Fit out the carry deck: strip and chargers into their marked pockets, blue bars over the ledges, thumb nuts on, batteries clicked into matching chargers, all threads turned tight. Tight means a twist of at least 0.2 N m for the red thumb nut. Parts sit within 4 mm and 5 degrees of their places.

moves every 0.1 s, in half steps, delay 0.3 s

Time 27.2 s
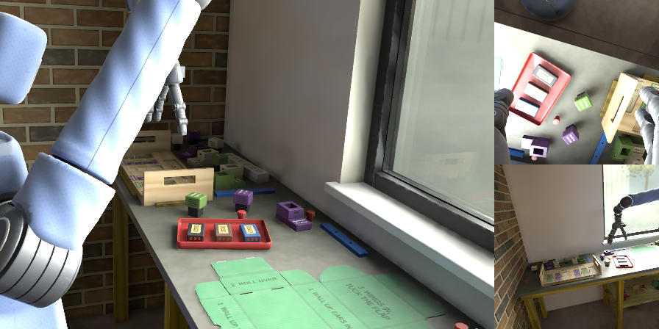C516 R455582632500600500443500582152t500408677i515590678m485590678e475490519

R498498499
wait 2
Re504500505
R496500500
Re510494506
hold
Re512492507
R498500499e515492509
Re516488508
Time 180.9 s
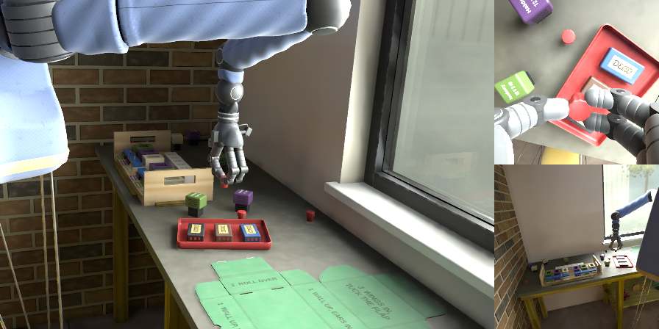C516 R495624635500600500561500421015t500481658i515518659m485519660e542496545

R441494555502464501500t500512494i500489495m500488494
R440492557500464500500t500511495i500491495m500489495
R440494557500464500500
R441494555502464501500
R442494554502464501500e473496568
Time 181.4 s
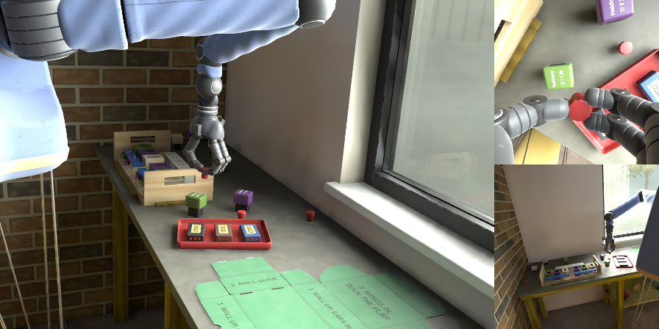C516 R480624650500600500584500446015t500481658i515518659m485519660e537494568

R439494554502462501500t500512494i500489495m500488494e469494570
R441494555501464498500i500490495e466494571
R443494556501464498500i500489495e466498568
R441494555502464501500i500490495e462496566
R441494555502464501500
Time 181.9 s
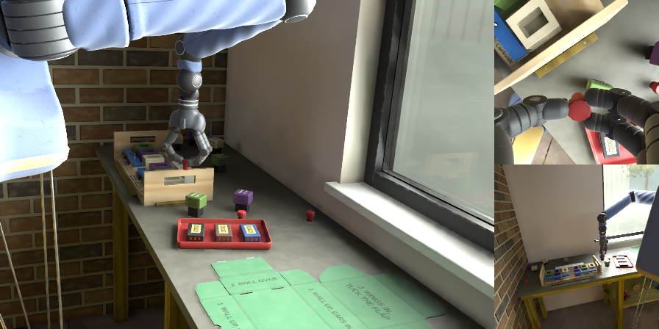C516 R464623666499600500598501479015t500481658i515518659m485519660e529492590

R441496555500464500500t500513493i500489494
R441496555500464500500t500515492i500487494m500486493
R441504555502464501500t500514492i500488494
R441514555503464499500t500515492i500487494
R447534550503466499500i500487493m500485492
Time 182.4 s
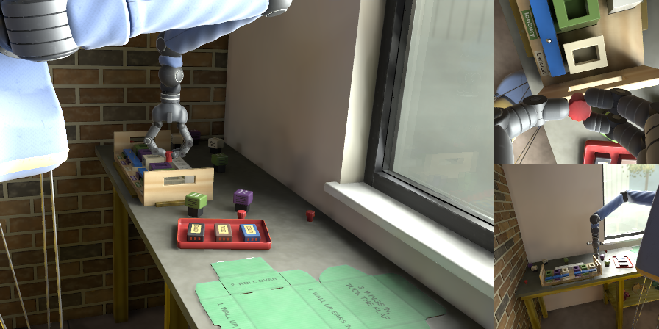C516 R450622680500600500599500511015t500481658i515518659m485519660e518490610

R455558540500472500500
R469566528500482500500
R483554513503492499500
R495534501503496499500
R497512498
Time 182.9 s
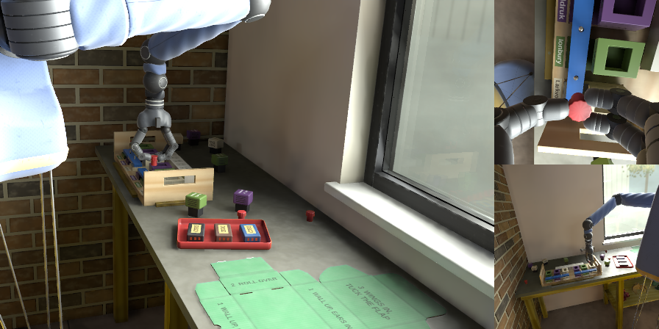C516 R434632695500600499590501544014t500481657i515517659m485518660e505495628

Rt500512494i500489495m500488494
Rt500510495i500491496m500489495
hold
hold
hold
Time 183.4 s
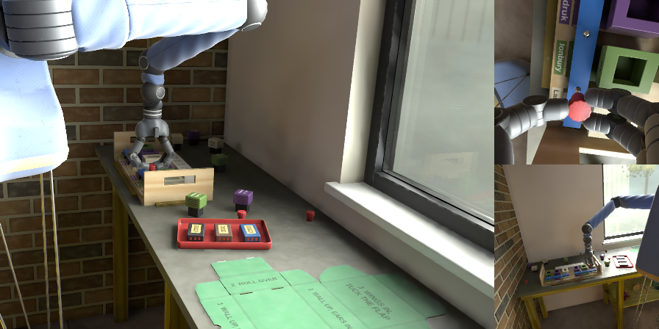C516 R433638696500600500589500546014t500481658i515517659m485519660e503501631

R500500500
hold
R499500502
hold
hold
R492504502
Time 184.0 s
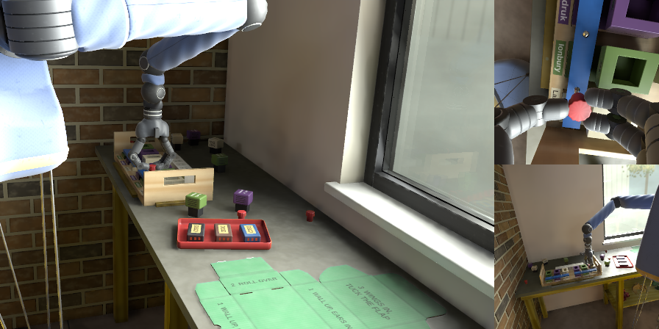C516 R434639697500600500589500546015t500481658i515518659m485519660e503501631

R488510504
R491514504
R496514502
R497514501
R498514499
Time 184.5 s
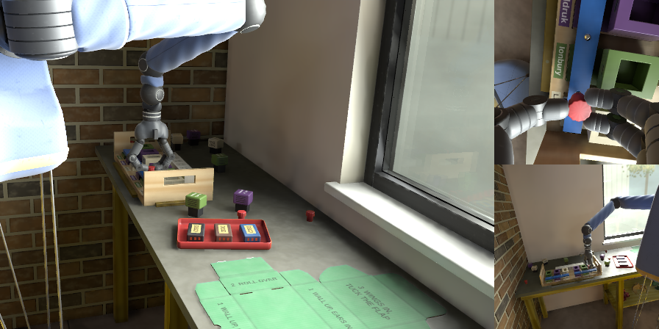C516 R433641697500600500589500546015t500481658i515518659m485519660e502502632

R498508499
hold
R497500501t500513493i500491495
Rt500515492i500489495m500487494
R499500502498508499500t500517491i500488494m500486493
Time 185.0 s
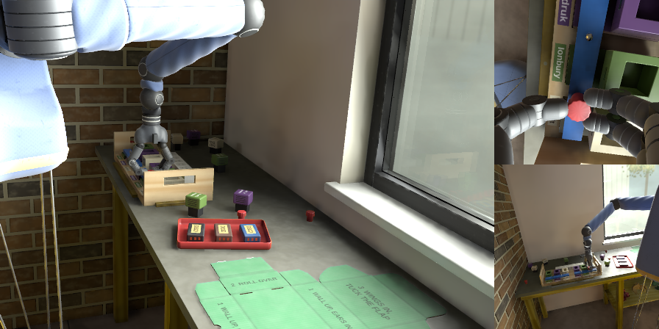C516 R432644697500600500589500546015t500480658i515517659m485518659e501505633

R499500502500542500500e505514496
R499498502500580500500
R500498500499598502500t500516491
R502500501499600502500
R500498500500598500500
R500498500498600499500
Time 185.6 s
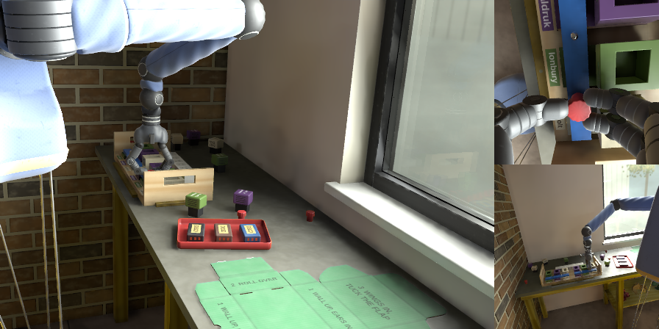C516 R432644697500600501597500526014t500481658i515517659m485518659e502508632

R500500500498600499500
R500498500500598500500
R501498498500596500500e505534491
R501500498500596500500
R501500498500594500500
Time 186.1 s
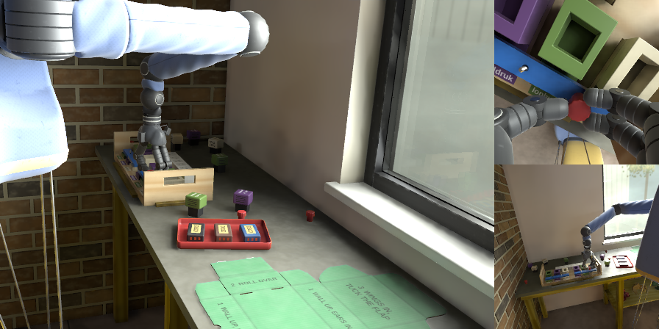C516 R433644698500600500570500429014t500481658i515517659m485518659e505519629

R499498497500594500500
R499498497498594499500e504526493
R499498497498594499500
R499498497500594500500
R499498497500594500500
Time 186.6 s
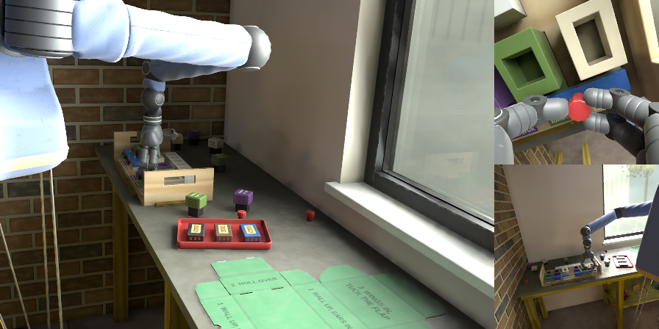C516 R433644698500600500486500401014t500481658i515516659m485518659e507528626

R499498497500594500500
R497498498500590500500e501498498
R497498498500588500500e500478504
R497498498498586499500
R497498498500586500500
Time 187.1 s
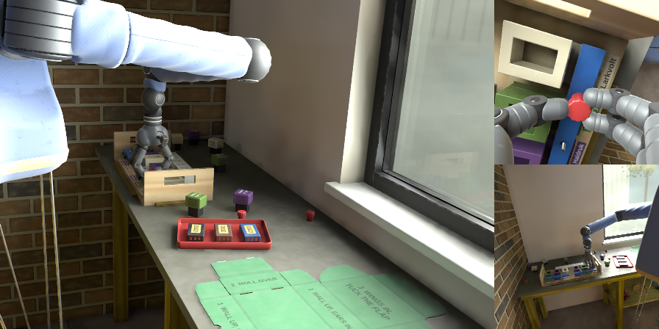C516 R433644698500600500413500450014t500481658i515517659m485518659e508536624

R496498500500586500500e501500498
R496498500500586500500e500480504
R496498500500586500500
R497498501499586502500
R497498501499586502500e499514497
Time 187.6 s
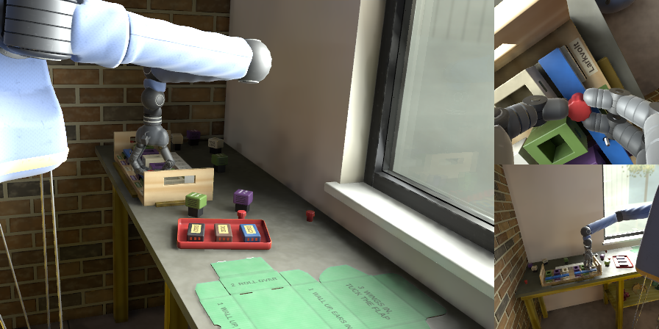C516 R433644697500600500405500531014t500481658i515517659m485518659e508534624

R497498501498586499500e499480506
R496498502498590499500e500484504
R496498502500594500500
R499498502500594500500
R499498502500592500500i500489495
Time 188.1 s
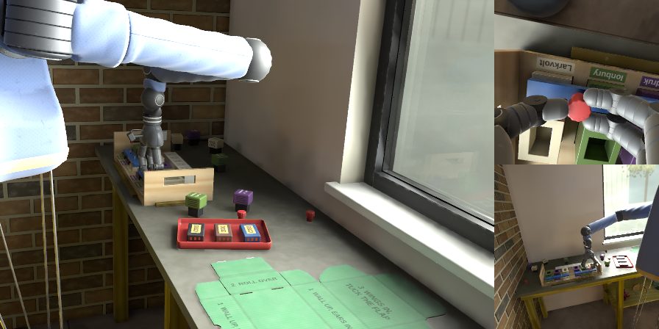C516 R433644697500600500458500591014t500481658i515517659m485518659e508534624

R499498502498562499500
R499498502500524500500
R499498502500504500500
hold
Rt500513493i500491496m500489495e502490501
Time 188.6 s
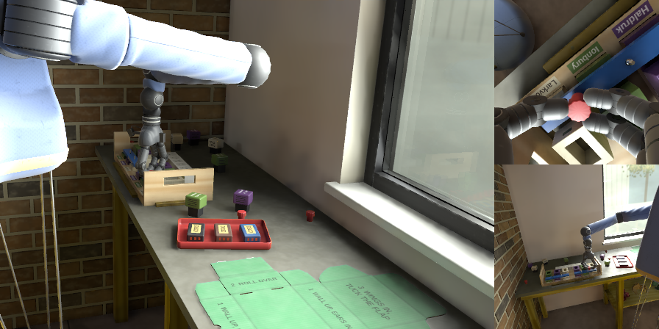C516 R432644697500600500536500593014t500481658i515517659m485518659e507539624

R500496500t500506497i500496498m500495498
R500492500500496500500t500499500i500501500m500501500e503476502
R500492500500492500500t500498500i500502500m500502500e502468504
R500492500500484500500t500497500i500503500m500503500e502466504
R500494500500456500500t500497499i500503499m500504499e502468504
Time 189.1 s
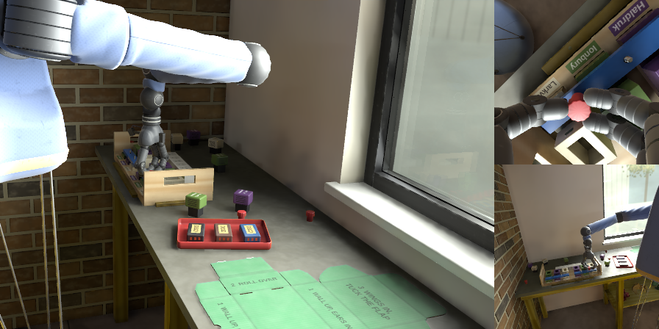C516 R432644697500600500538500592015t500480658i515517659m485518660e508538624

R498496499500424500500m500503500
R497496501500408500500i500502499
R497498501500406500500i500502500
R497498501500406500500i500502501e495472509
R497498501500406500500t500499501
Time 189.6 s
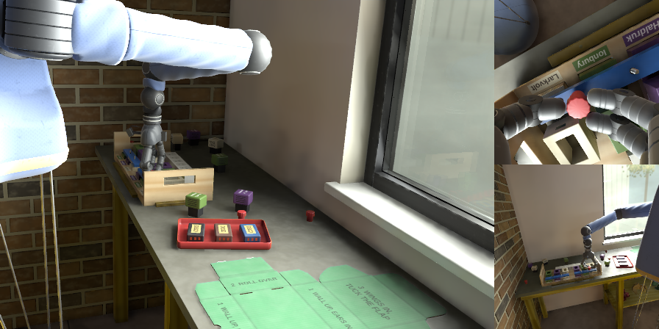C516 R433643697500600500506500600023t500476658i515521659m485522659e508529625

R497498501500406500500e495468509
R497498501500406500500
R499496502502406501500
R497498501502404501500e495466509
R497498501501402498500
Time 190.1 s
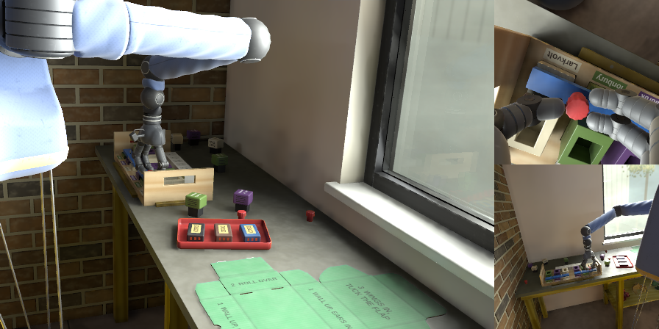C516 R433644697500600499425500566026t500475658i515523660m485523660e506521628

R497496501501406498500
R497498501500412500500e495488504
R497498501500414500500
R497498501500412500500
R497496501500406500500
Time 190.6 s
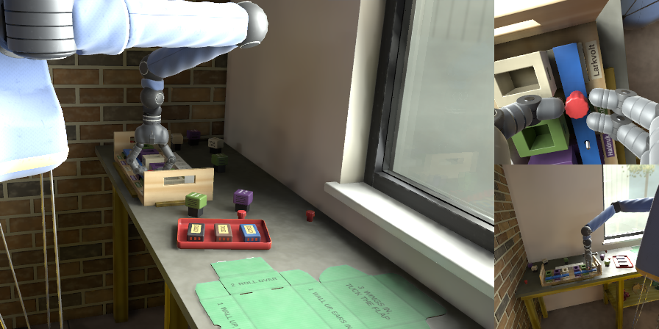C516 R433643697500600500402500480026t500475659i515523660m485523660e504511631

R496498500502402501500
R496498500502402501500e484462511
R496498500500402500500
R496496500501402498500
R494498499502402501500
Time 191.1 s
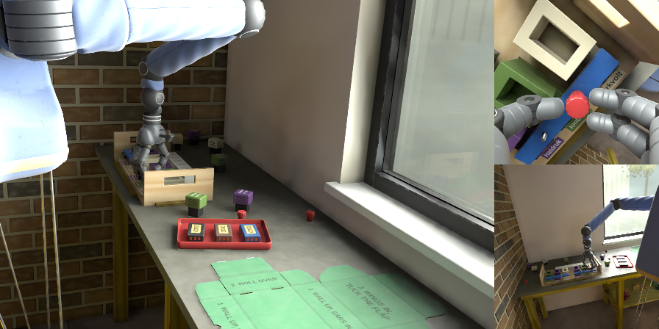C516 R433643698500600500454500411026t500475659i515523660m485523660e501505632

R498498499500402500500e478460513
R498498499500402500500
R496496500502402501500
R497498498502402501500
R498498499500402500500e470460515
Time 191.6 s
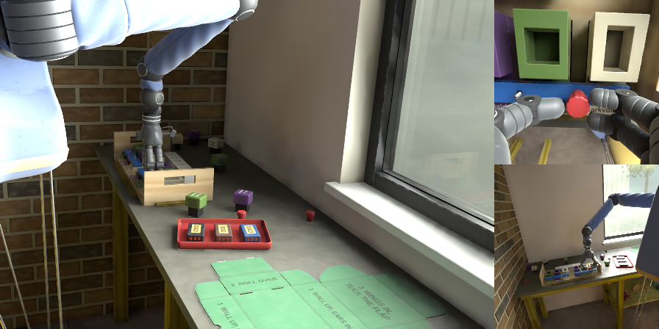C516 R433644698500600500536500407026t500475659i515523660m485523660e495493636

R498498499500402500500
R498496499500402500500
R497496498502402501500
R497498498502420501500e469470512
R498498499500460500500
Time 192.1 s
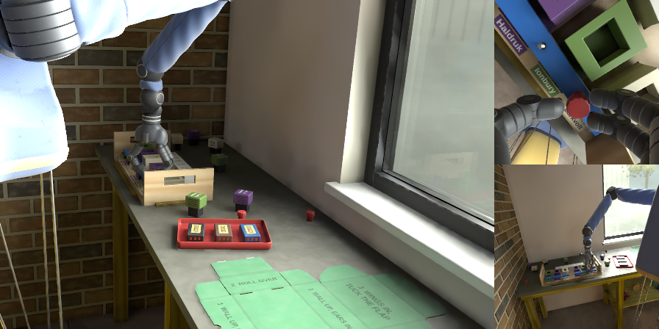C516 R433644697500600500599500484026t500475659i515523660m485523660e487482640

hold
hold
hold
R497498501t500506500i500495500m500495500e511514497
R499498502500504500500e520524494
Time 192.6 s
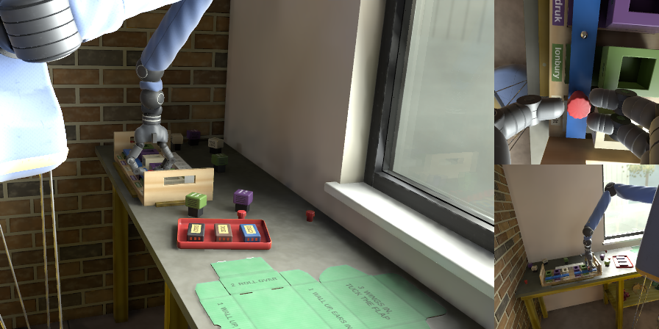C516 R433643697500600500592500539026t500475659i515523660m485523660e481475643

R499500502500508500500e523528493
R497500501501518498500t500501499i500500499m500500499e527532490
R499500502501552498500t500507495i500496497m500496497
R499500502500586500500t500513492i500490495m500491495
R499498502498600499500t500515491i500488494m500489494
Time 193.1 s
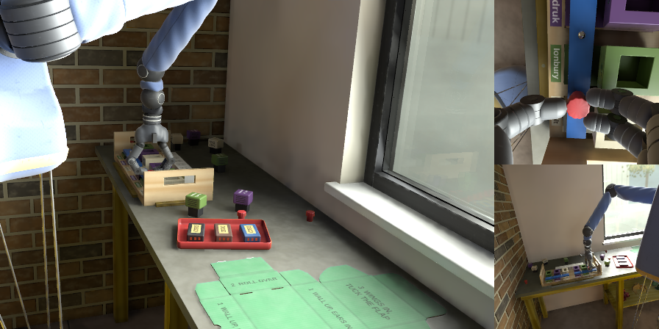C516 R433643697499600500593501536019t500478659i515519660m485519660e485478641

R499498502498600499500t500516492i500487495m500488495e528544489
R497498501500598500500t500515492m500489495
R497498501500598500500t500515493i500488495
R499498502499598502500t500514493i500489495m500490495e525544485
R499498502500598500500t500513493
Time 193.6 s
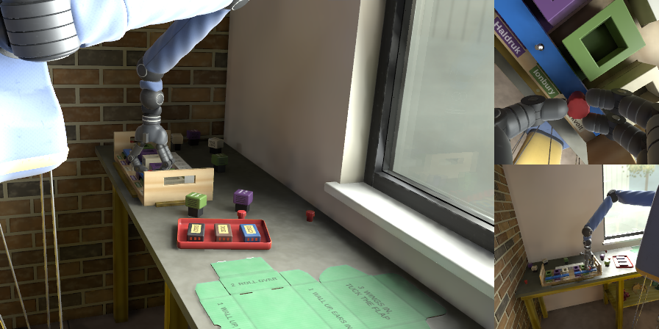C516 R433644697500600500593500463017t500479658i515519659m485518659e493489638

R498498499500598500500t500511494i500491496m500492496
R498500499502598501500t500511495
R498500499502596501500t500510495e521542485
R498498499500596500500i500492496
R498500499500598500500m500493496
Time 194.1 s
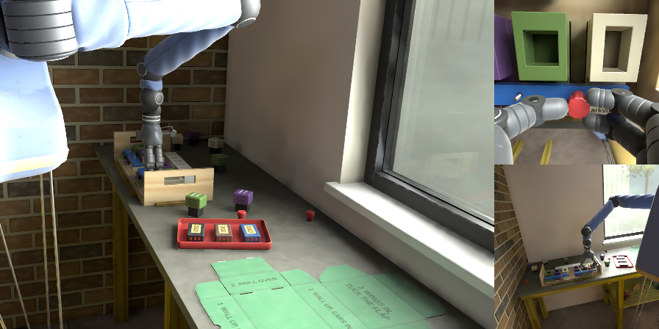C516 R433644698501600500525499403017t500479658i515519660m485518659e499500634

R498500499500594500500t500509495e514538488
R498498499500588500500
R498500499501588498500e505514496
R497500498501592498500
R497498498500596500500t500510495i500491496m500492496
